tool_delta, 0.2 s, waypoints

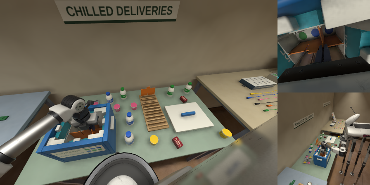R -270 525 241, 0 100 -1, 99 0 16, 3. Base. Camera 660, 0 70 72, 100 0 0

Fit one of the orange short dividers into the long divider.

R500500500500500500510 B500500500
